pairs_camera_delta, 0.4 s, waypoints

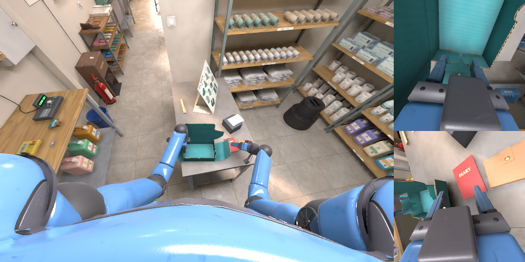R 283 103 932, -42 -5 91, 87 27 42, 68. L -89 115 935, 0 53 85, -3 84 -53, 59. Base. Camera 929, 0 -54 -84

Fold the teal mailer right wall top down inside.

R: position x=-40 y=+10 z=+18 rotation rx=+0.0 ry=-1.9 rz=+0.8 | L: position x=-1 y=+10 z=+6 rotation rx=-0.5 ry=+0.1 rz=-0.2 grip=+1 | base forward=+0 left=+0 turn_left=+0.0
